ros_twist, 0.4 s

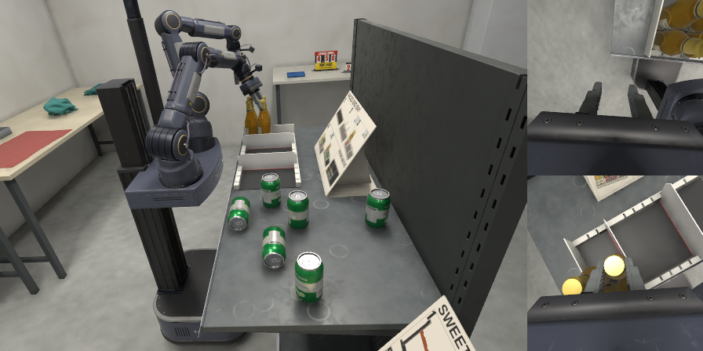R 355 270 206, 45 -21 -87, -42 -91 0, 28. L 228 473 275, 0 0 -100, 1 -100 0, 40. Base. Camera 442 -1154 652, -6 86 -50, 100 3 -7

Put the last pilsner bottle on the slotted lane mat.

right_twist: {linear: {x: -0.001, y: 0.000, z: -0.001}, angular: {x: 0.00, y: -0.02, z: 0.00}}
right_gripper: {position: 0.040}
left_twist: {linear: {x: 0.000, y: 0.000, z: 0.000}, angular: {x: 0.00, y: 0.00, z: 0.00}}
left_gripper: {position: 0.040}
cmd_vel: {linear: {x: 0.000, y: 0.000}, angular: {z: 0.000}}
